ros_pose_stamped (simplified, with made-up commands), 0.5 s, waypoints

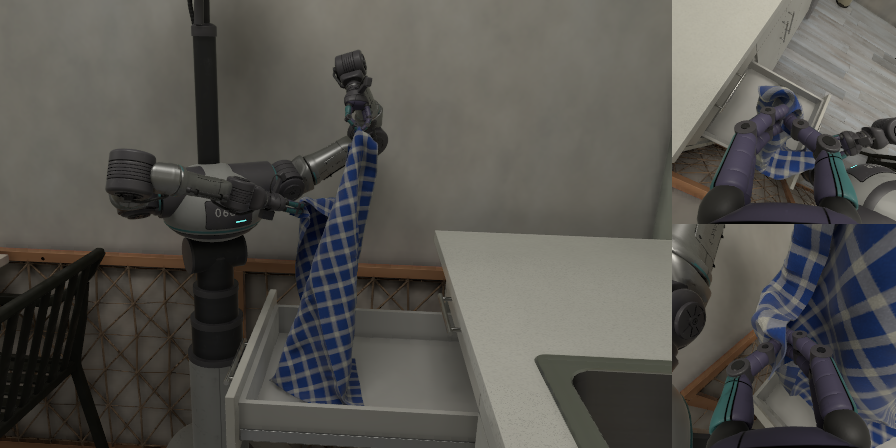R 190 141 1018, -18 93 -32, 98 15 -12, 0, tips 0 -7 97, 8 2 98, -8 2 98. L 257 254 1198, 63 -20 -75, -18 -98 12, 0, tips 0 5 96, 8 -2 97, -8 -2 97. Camera 1380 -451 1382, -83 48 -29, 49 87 2
right_pose: {position: {x: 0.1901, y: 0.1414, z: 1.0183}, orientation: {x: -0.554, y: -0.592, z: -0.343, w: 0.474}}
right_gripper: {position: 0.0000}
right_thumb: {thumb_x: 0.0000, thumb_y: -0.0065, thumb_z: 0.0969}
right_index: {index_x: 0.0076, index_y: 0.0019, index_z: 0.0981}
right_middle: {middle_x: -0.0076, middle_y: 0.0019, middle_z: 0.0982}
left_pose: {position: {x: 0.2575, y: 0.2541, z: 1.1984}, orientation: {x: 0.933, y: -0.063, z: 0.343, w: 0.087}}
left_gripper: {position: 0.0000}
left_thumb: {thumb_x: 0.0000, thumb_y: 0.0045, thumb_z: 0.0961}
left_index: {index_x: 0.0076, index_y: -0.0015, index_z: 0.0973}
left_middle: {middle_x: -0.0076, middle_y: -0.0023, middle_z: 0.0969}

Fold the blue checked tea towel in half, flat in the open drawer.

right_pose: {position: {x: 0.1816, y: 0.1416, z: 1.1200}, orientation: {x: -0.614, y: -0.577, z: -0.312, w: 0.440}}
right_thumb: {thumb_x: 0.0000, thumb_y: 0.0143, thumb_z: 0.0843}
right_index: {index_x: 0.0076, index_y: -0.0157, index_z: 0.0876}
right_middle: {middle_x: -0.0076, middle_y: -0.0155, middle_z: 0.0882}
left_pose: {position: {x: 0.2704, y: 0.2888, z: 1.1988}, orientation: {x: 0.891, y: -0.185, z: 0.415, w: -0.027}}
left_thumb: {thumb_x: 0.0000, thumb_y: -0.0132, thumb_z: 0.0851}
left_index: {index_x: 0.0076, index_y: 0.0129, index_z: 0.0889}
left_middle: {middle_x: -0.0076, middle_y: 0.0115, middle_z: 0.0892}
